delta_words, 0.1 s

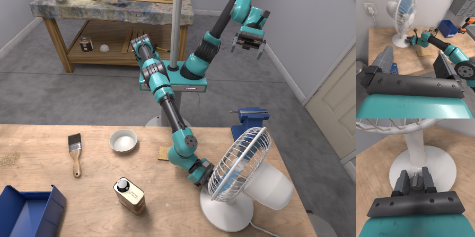R 203 708 290, 78 31 -54, -57 0 -82, 31. L 300 363 697, -32 28 -90, -95 -3 32, 94. Camera 767, 6 75 66, 100 -8 0

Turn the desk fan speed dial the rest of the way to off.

R left 2 up 1 near 1 tipnear 1 ccw 5 tipright 1 close 10
